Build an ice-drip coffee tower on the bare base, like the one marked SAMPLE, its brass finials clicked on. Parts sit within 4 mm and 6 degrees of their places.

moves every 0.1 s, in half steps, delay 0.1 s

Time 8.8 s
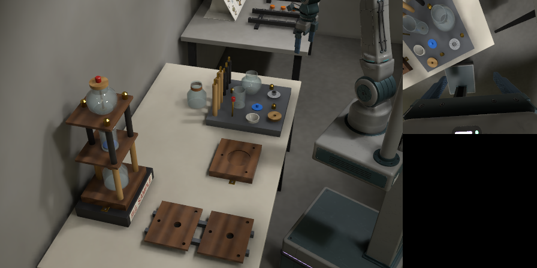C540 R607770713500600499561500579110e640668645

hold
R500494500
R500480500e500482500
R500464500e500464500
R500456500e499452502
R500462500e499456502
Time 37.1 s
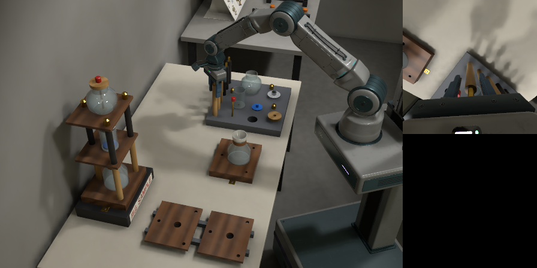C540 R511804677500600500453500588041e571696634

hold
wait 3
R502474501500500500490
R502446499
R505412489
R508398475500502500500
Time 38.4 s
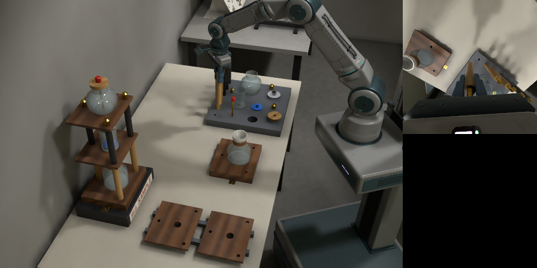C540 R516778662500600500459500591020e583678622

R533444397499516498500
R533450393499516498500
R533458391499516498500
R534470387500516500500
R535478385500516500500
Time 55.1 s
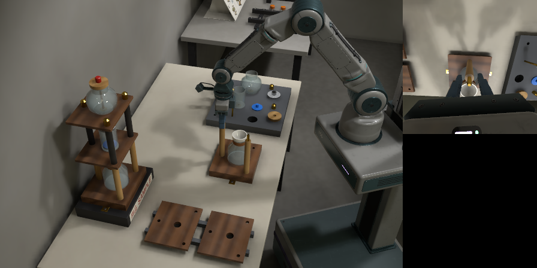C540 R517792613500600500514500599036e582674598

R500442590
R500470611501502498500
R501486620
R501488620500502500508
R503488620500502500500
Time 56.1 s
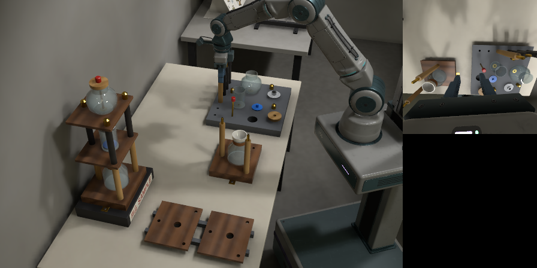C540 R518775665501600499516501599044e583677620

R501488620501502502500
R501490620
R501508607500502500500
R501530586
R499544552
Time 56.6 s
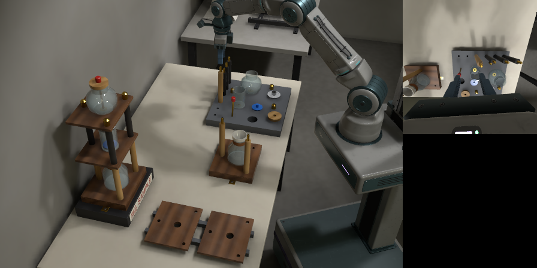C540 R518773694500600500518500598044e579688636

R499542523
R501528504
R500514500
hold
hold
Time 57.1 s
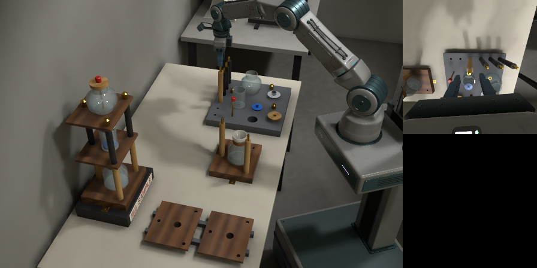C540 R518781701500600500518500598044e577695641

R501500498
hold
hold
hold
R500522500
R500548500
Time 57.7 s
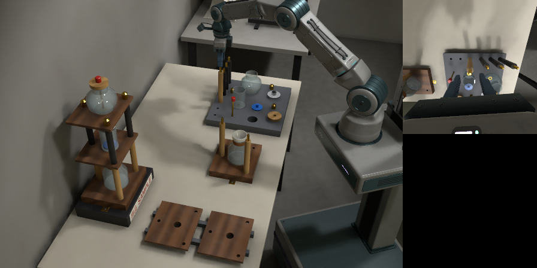C540 R518781701500600500518500598044e577695641

R500576500
R500586500
R500576500
R500558500
R500540500
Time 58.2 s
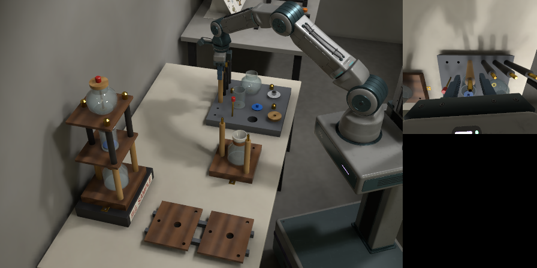C540 R518799701500600500518500598044e573701644

R500528500
R500514500
R500504500
hold
R500500500502500501469
hold
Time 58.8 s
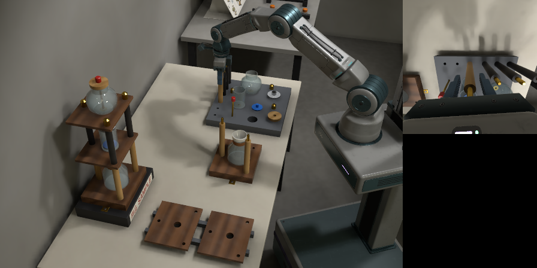C540 R518804701500600500518500598044e572704645

R501498498500500500500
R500498500
hold
hold
R500500500500500500490
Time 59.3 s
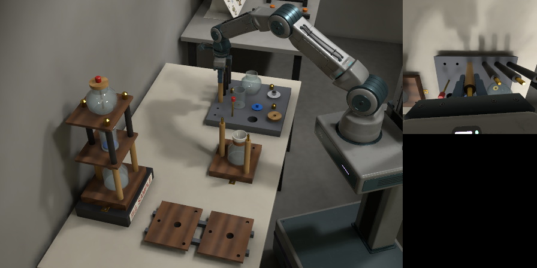C540 R518804701500600500518500598021e572704645

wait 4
R501476498
R501448496
R500418487
R499410470
R495432436500502500500
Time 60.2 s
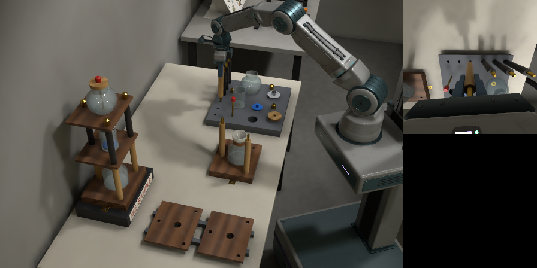C540 R518793700500600500518500598021e574699643

R494464404
R493488385500504500500
R494494383498504499500
R502496384498504499500
R508496383498504499500
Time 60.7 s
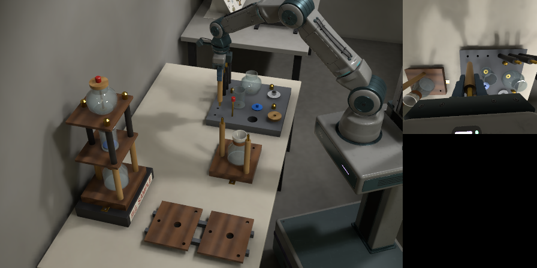C540 R517786675500600500521500598021e577686628

R522496386500504500500
R536496390500504500500
R550496396498504499500
R561494402498504499500
R574494410498504499500
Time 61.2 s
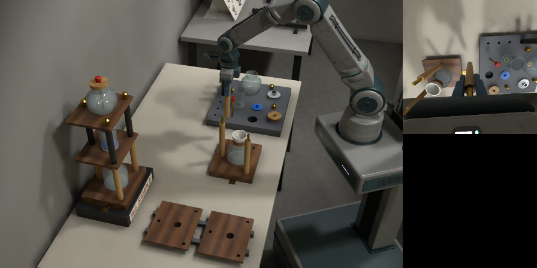C540 R525785648500600500524500597021e585674613

R580496416500504500500
R583498419499504498500
R582502424499504498500
R567524439
R549548456
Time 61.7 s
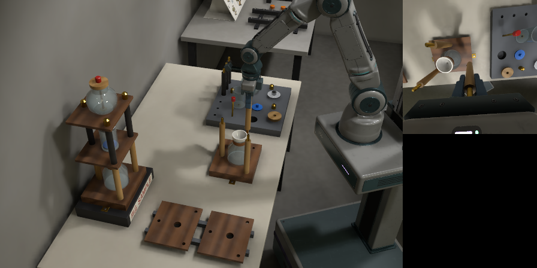C540 R545785627500600500528500596021e600663603

R524556476
R507544492
R500524500
R499510502
R500502500
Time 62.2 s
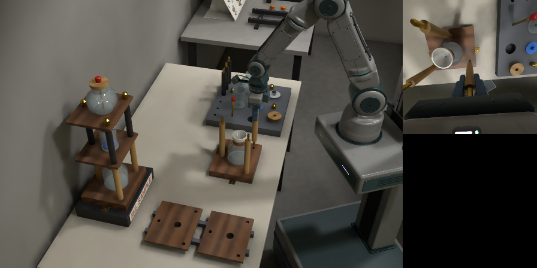C540 R549795623501600500528500596021e597665602

hold
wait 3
R500502500
R500506500
R501510498
R501512498
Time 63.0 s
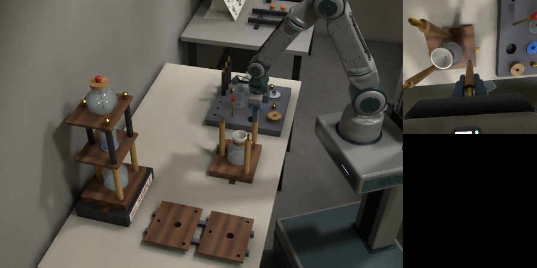C540 R549796623501600500528500596021e597665603

R500512500
R500512500
R500512500
R502512501
R502512501
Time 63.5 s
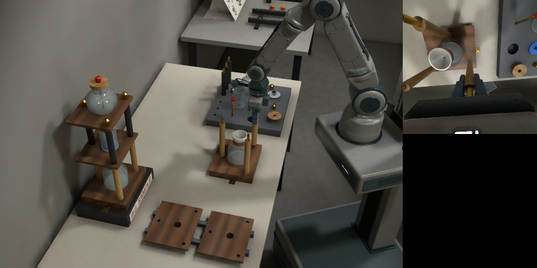C540 R549799623500600500528500596021e594666603

R501512498500500500500
R500512500
R500512500
R500512500
R500512500
